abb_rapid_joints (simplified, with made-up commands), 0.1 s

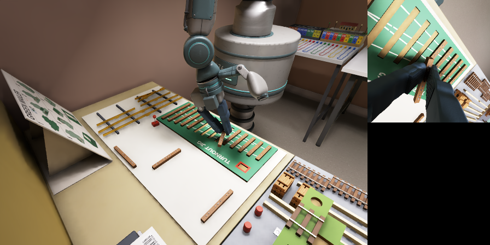R joints -23 49 121 57 26 -67, 381 250 740, -22 31 -92, -53 76 38, 8. Torso joints 172. Base. Camera 744 575 1126, -43 -67 -60, -83 56 -2
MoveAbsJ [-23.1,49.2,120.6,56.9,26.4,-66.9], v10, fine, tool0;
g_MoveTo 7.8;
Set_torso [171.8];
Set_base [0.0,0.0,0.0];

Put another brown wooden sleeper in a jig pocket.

MoveAbsJ [-22.6,48.1,125.8,72.1,23.6,-74.3], v800, fine, tool0;
g_MoveTo 5.5;
Set_base [0.2,-0.1,0.0];
